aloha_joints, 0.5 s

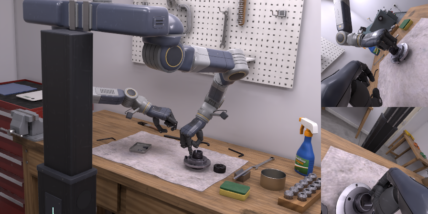R joints 16 78 -127 54 -45 76 45, 432 -117 68, 0 0 -100, -93 37 0, 0, tips 21 44 80, 17 48 125, 6 43 74, -10 40 66, -22 39 60. L joints 57 35 -91 81 91 -38 -87, 503 38 101, 40 -32 -86, -15 90 -40, 9, tips 18 -30 106, 18 -64 108, 6 -44 74, -10 -40 66, -21 -39 60. Torso joints 788. Base. Camera -932 -956 677, 78 57 -26, 60 -80 4
[0.994, 0.607, -1.582, 1.420, 1.584, -0.659, -1.514, 0.09, 0.018, -0.030, 0.106, 0.018, -0.064, 0.108, 0.006, -0.044, 0.074, -0.010, -0.040, 0.066, -0.021, -0.039, 0.060, 0.277, 1.365, -2.213, 0.937, -0.785, 1.335, 0.788, 0.00, 0.021, 0.044, 0.080, 0.017, 0.048, 0.125, 0.006, 0.043, 0.074, -0.010, 0.040, 0.066, -0.022, 0.039, 0.060, 0.788, 0.000, 0.000, 0.000]

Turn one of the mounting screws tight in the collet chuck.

[0.994, 0.605, -1.581, 1.416, 1.586, -0.659, -1.519, 0.09, 0.018, -0.031, 0.106, 0.018, -0.064, 0.107, 0.006, -0.043, 0.074, -0.010, -0.040, 0.065, -0.021, -0.039, 0.060, 0.104, 1.355, -2.221, 0.852, -0.933, 1.502, 0.492, 0.00, 0.021, 0.044, 0.080, 0.017, 0.048, 0.125, 0.006, 0.043, 0.074, -0.010, 0.040, 0.066, -0.022, 0.039, 0.060, 0.789, 0.000, 0.000, 0.000]
